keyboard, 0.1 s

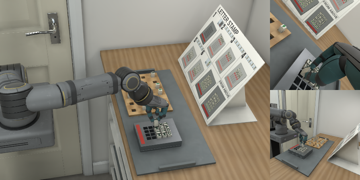R 97 837 892, 0 100 1, 98 0 19, 4, tips 13 26 104, 14 47 105, 5 38 52. Base. Camera 913, 2 63 78, 100 -3 0

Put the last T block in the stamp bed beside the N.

> f2 x4
